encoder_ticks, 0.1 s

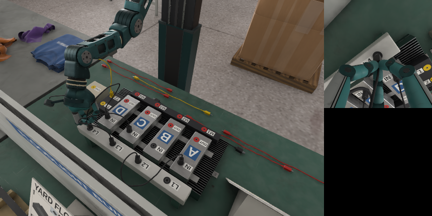R joints -4 44 53 13 -60 161, 668 68 174, -1 0 -100, -93 -37 1, 2, tips 0 -8 152, 8 5 153, -9 5 154. Torso joints 811. Base. Camera 918 547 769, -57 -36 -74, -55 83 3
1998,2551,2656,2194,1364,3875,2,0,-8,152,8,5,153,-9,5,154,811,0,0,2048

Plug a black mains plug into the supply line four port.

1998,2554,2650,2194,1370,3872,27,0,14,138,-22,-13,128,23,-13,128,811,0,0,2048
